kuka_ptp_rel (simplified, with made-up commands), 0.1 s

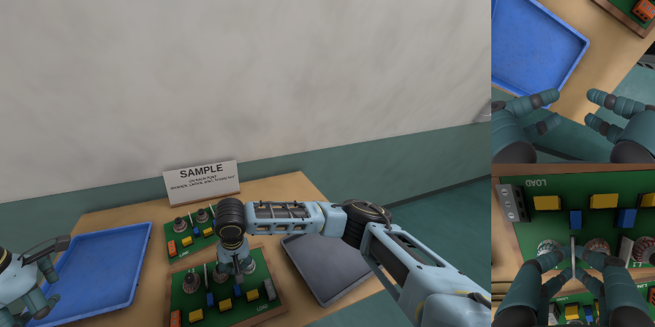R joints 65 24 -81 112 68 -97 -9, 364 -24 62, 0 0 -100, -8 100 0, 0, tips 19 -7 129, 19 7 130, -19 8 130, -19 -6 130. L joints 111 99 -103 135 -87 98 -109, 319 358 175, 0 0 -100, -82 -57 0, 30, tips 19 23 109, 19 -23 109, -19 -23 109, -19 23 109. Torso joints 654. Base. Camera 139 -15 590, 80 -15 -58, -19 -98 0

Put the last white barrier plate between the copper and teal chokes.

R: PTP_REL {A1 -0.07, A2 -0.20, A3 -0.12, A4 -0.37, A5 -0.17, A6 0.16, A7 -0.13}
